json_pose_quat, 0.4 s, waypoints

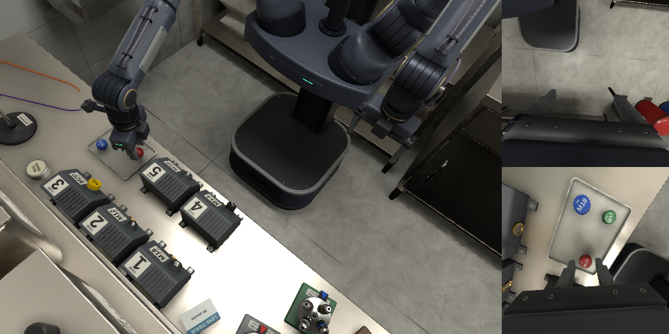R 667 -143 41, 0 0 -100, -87 -50 0, 38. L 316 325 164, 0 0 -100, 0 100 0, 110. Camera 893 351 840, -42 -26 -87, -64 77 8
{"right": {"position": [0.667, -0.143, 0.041], "rotation": [0.001, 0.866, -0.499, -0.001], "gripper": 0.038}, "left": {"position": [0.316, 0.325, 0.164], "rotation": [0.001, 0.000, -1.000, 0.000], "gripper": 0.110}}

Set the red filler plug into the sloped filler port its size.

{"right": {"position": [0.667, -0.143, 0.030], "rotation": [0.001, 0.866, -0.499, 0.000]}, "left": {"rotation": [0.000, 0.000, -1.000, 0.000]}}
